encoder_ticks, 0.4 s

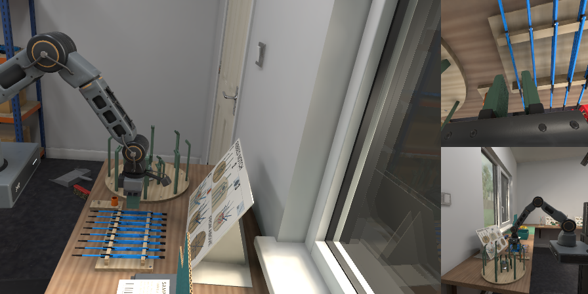R joints 9 44 101 0 36 -4, 518 -74 60, -1 1 -100, -10 -99 0, 23. Torso joints 511. Base. Camera 528 -1009 664, 24 89 -38, 97 -21 13
2154,2549,3196,2052,2455,2005,23,511,0,0,2048

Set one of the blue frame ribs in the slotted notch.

2157,2561,3191,2043,2441,2001,23,511,0,0,2048
